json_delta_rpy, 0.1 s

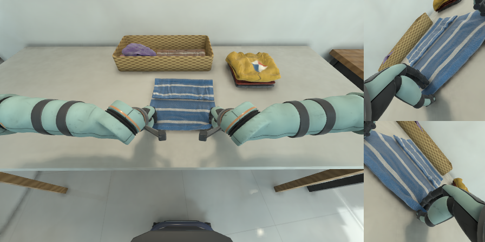R 516 -110 12, 7 0 -100, 100 3 7, 7, tips 14 33 101, 17 50 103, 3 54 103. L 517 102 13, 7 0 -100, -100 6 -7, 24, tips 12 -21 104, 18 -57 105, 3 -58 105. Base. Head 0 34. Camera 256 0 400, 58 0 -81, 0 -100 0

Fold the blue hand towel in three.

{"right": {"position": {"x": 0.2, "y": 0.1, "z": -0.5}, "grip": 0.02}, "left": {"grip": 0.09, "thumb": {"thumb_x": 0.1, "thumb_y": -5.8, "thumb_z": -1.6}, "index": {"index_x": -0.5, "index_y": 3.6, "index_z": -1.1}, "middle": {"middle_x": 0.0, "middle_y": 2.3, "middle_z": -1.1}}}
